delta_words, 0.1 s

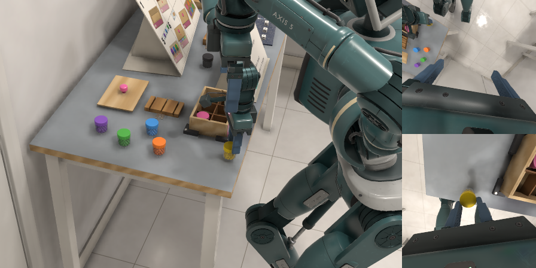R 137 969 1126, -1 100 0, -18 0 98, 34. L 80 584 839, 0 100 0, 5 0 -100, 110. Base. Camera 1024, 3 64 77, 100 -5 0

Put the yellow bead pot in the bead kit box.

R left 1 up 36 away 2 cw 8 close 33 L right 0 B500500500
